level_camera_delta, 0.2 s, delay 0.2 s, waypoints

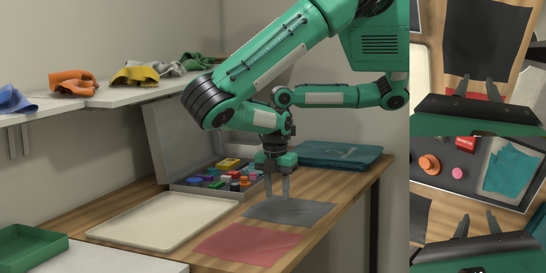R 243 503 1908, -2 100 -1, 3 2 100, 40. L 182 511 1542, 3 100 7, 85 1 -53, 40. Base. Camera 585, -1 21 98, 100 4 0

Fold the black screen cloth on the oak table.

R513500444499467502501 L499500499500499500500 B500500500
